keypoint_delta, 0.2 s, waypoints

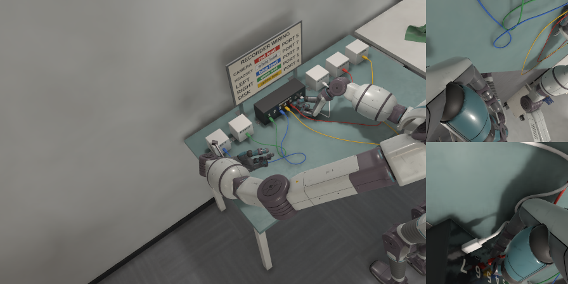R 134 1517 1327, -92 14 35, -3 89 -45, 0, tips 17 49 152, 27 70 156, 9 56 79. L -30 1344 929, 91 -41 3, -41 -91 -6, 11, tips 21 -36 153, 23 -80 155, 9 -54 93. Base. Camera 1560, -15 79 60, 98 19 0

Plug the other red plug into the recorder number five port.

R498500506500495499498493496t506516495i501479492m500500500 L500501500502503501498495500t500499500m500500500 B500500500
